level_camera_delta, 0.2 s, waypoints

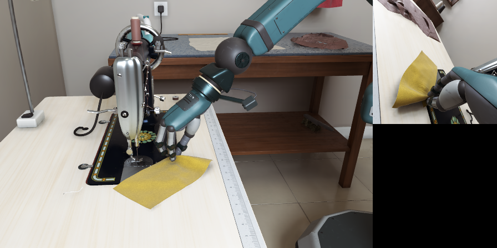R -26 340 607, -19 98 12, -81 -8 -58, 0, tips 15 39 125, 21 53 126, 4 54 125. Camera 359, 0 41 91, 100 0 0

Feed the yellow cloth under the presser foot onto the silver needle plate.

R500499500500500500519t500486502i501514503m500514503
